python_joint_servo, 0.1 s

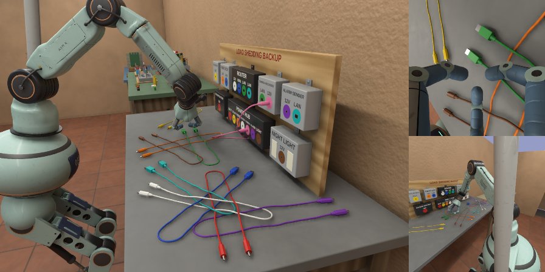R joints 19 37 95 -130 -63 -141, 490 -8 58, 5 66 -75, -1 -75 -66, 27, tips 0 -22 133, 18 11 133, -18 11 132. Torso joints 223. Base. Camera 302 -1107 424, 22 91 -35, 97 -25 -4
arm.servo_j([0.330, 0.654, 1.661, -2.263, -1.095, -2.464])
arm.gripper.move(0.027)
arm.move_thumb(0.000, -0.022, 0.133)
arm.move_index(0.018, 0.011, 0.133)
arm.move_middle(-0.018, 0.011, 0.132)
torso.move(0.223)
base.move(0.000, 0.000, 0.000)

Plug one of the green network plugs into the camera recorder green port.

arm.servo_j([0.300, 0.692, 1.635, -2.282, -1.099, -2.460])
arm.move_thumb(0.000, -0.021, 0.133)
arm.move_index(0.019, 0.011, 0.133)
arm.move_middle(-0.019, 0.012, 0.133)
